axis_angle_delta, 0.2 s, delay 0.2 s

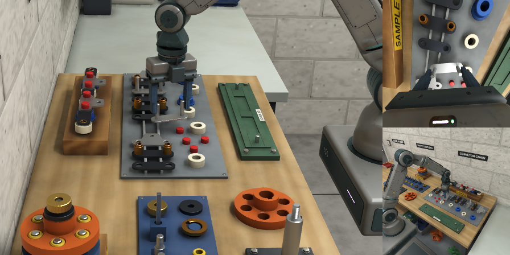R 551 -124 66, 0 0 -100, -95 -31 0, 72. Base. Camera 643 1259 698, -9 -89 -44, -100 8 5

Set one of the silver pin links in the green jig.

position: -8.6 -0.6 0.1; rotation: 0.00 0.01 1.00 33.8; gripper: 6.2
base: 0.0 0.0 0.0
